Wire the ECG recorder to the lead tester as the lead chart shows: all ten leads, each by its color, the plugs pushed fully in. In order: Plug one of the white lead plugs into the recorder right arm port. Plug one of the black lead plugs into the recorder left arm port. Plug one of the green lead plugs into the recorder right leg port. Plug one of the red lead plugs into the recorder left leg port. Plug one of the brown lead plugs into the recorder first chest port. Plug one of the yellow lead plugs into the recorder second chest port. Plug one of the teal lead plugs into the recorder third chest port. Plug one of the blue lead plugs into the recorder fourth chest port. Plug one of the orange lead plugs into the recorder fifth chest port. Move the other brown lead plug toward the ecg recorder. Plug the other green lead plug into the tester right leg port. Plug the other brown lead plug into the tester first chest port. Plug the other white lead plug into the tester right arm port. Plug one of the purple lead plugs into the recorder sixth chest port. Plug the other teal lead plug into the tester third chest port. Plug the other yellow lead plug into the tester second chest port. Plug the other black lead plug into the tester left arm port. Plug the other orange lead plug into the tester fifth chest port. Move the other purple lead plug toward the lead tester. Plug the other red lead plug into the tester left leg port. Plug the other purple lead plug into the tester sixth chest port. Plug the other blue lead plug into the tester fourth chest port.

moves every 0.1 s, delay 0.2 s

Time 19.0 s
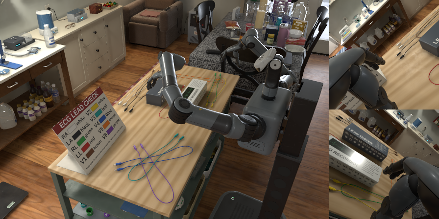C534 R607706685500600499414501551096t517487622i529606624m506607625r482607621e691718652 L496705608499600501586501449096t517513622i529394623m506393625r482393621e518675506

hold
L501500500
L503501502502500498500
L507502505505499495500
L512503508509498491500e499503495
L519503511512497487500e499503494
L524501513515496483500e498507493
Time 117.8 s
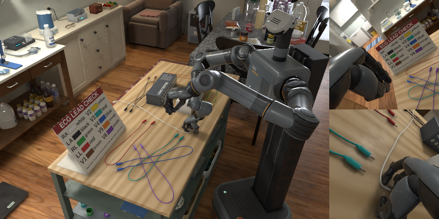C534 R542777596515599493427516567011t517527608i526566609m506544575r487540566e560691664 L510670505481598505594520471000t516458622i524448625m506449624r487448621e618651452

hold
R508501490
R516501480
R519501476500500499500
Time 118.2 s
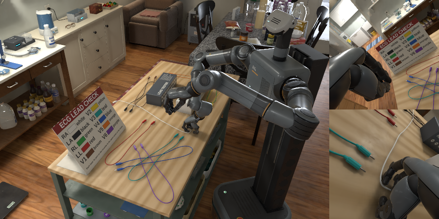C534 R542777596515599493427516567011t517527608i526566609m506544575r487540566e560691664 L510670505481598505594520471000t516458622i524448625m506449624r487448621e618651452

R518501475
R516501474
R513501474e493508476
R511502473i500497499e489502474
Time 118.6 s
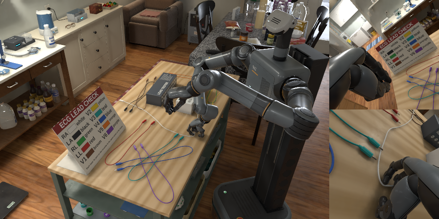C534 R550777587516599493428516567012t517527608i526568609m506544575r487540566e558696657 L510670505481598505594520471000t516458622i524448625m506449624r487448621e618651452

R510501473i500497499e488498471
R509501474i500497500e490498471
R507501474e493501473
R503501474i500496500
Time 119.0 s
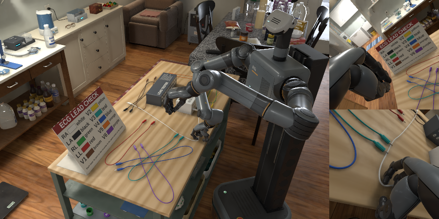C534 R554777576516599494428516567012t517527608i526567609m506544575r487540566e554697646 L510670505481598505594520471000t516458622i524448625m506449624r487448621e618651452

R498501475e495500477
R495501476e493494477
R494501477i499495499e495495480
R495501477 Li500503499
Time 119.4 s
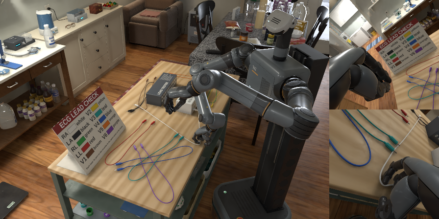C534 R555777569516599494428516568012t517527608i526567610m506544575r487540566e551697636 L510670506481598505594520471000t516458622i524448625m506449624r487448621e618651452

R495501479i499494498
R497501485
hold
R500501492i499493498
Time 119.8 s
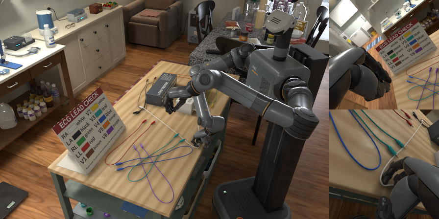C534 R553777562516599494428515568012t517527608i526567610m506544575r487540566e550696629 L510670506481598505594520471000t516458622i524448625m506449624r487448621e618651452

hold
hold
hold
hold
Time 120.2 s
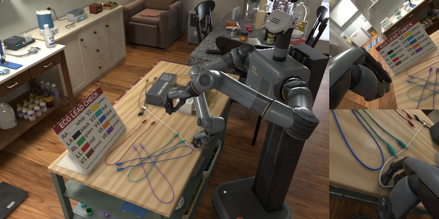C534 R553777561516599494428516567011t517527608i526565609m506544575r487540566e550696628 L510670505481598505594520471000t516458622i524448625m506449624r487448621e618651452

Li500502499
Ri500498499
hold
hold
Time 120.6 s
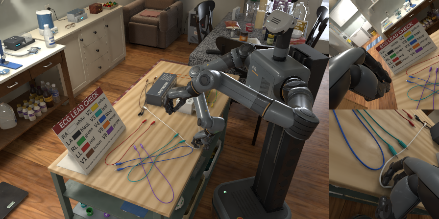C534 R553777560516599493428516567010t517527608i525564609m506544575r487540566e550696628 L510670505481598505594520471000t516458622i524448625m506449624r487448621e618651451

R500498501
R501495506i500499500
R501492508
R501491507
R493491507i500501500
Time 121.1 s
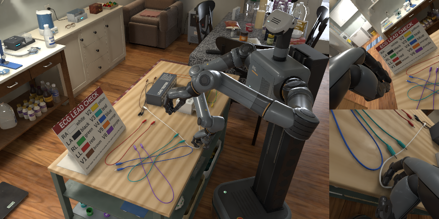C534 R553777561516598493427516567010t517527608i525564608m506544575r487540566e550696629 L510670505481598505594520471000t516458622i524448625m506449624r487448621e618651452

R482492509
R471491519499500501500i500502500
R463489532498500503500
R458488541497500504500
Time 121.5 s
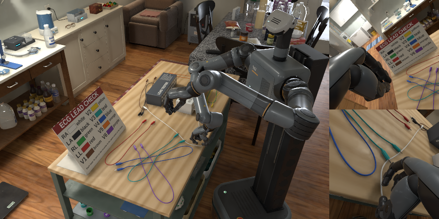C534 R550772565516598493427516567010t517527608i526564609m506544575r487540566e549692634 L510670505481598505594520471000t516458622i524448625m506449624r487448621e618651451

R457489545496499504500
R456491546496499504500
R456492545496500505500
R455493545496500505500
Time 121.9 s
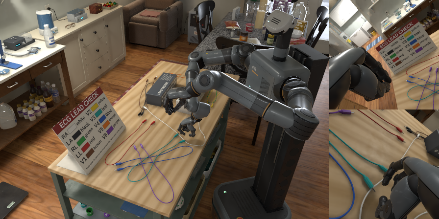C534 R532768581511599489426516566011t517527608i526565609m506544575r487540566e550682651 L509670505481598506594520471000t516458622i524448625m506449624r487448621e618651452

R455494545496500505500
R455495545496500505500
R456495545496499505500
R456496545496499505500
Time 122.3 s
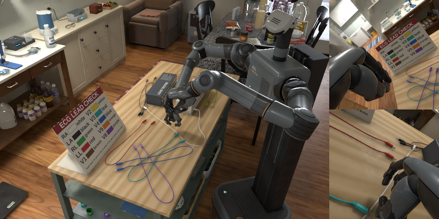C534 R512765600504598483425515564011t517527608i526565609m506544575r487540566e556674667 L510670505481598506594520471000t516458622i524448625m506449624r487448621e618651452

R455498546496500506500
R456500545496500506500
R456501545496500505500
R457505544496500504500
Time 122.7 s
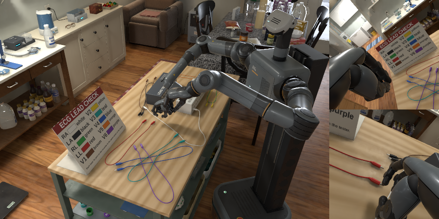C534 R492763620497597476423513563011t517527608i526565609m506544575r487540566e562670675 L510670505481598505594520471000t516458622i524448625m506449624r487448621e618651452

R458510541496500504500
R467518533497500503500
R477523523498500503500
R488519512
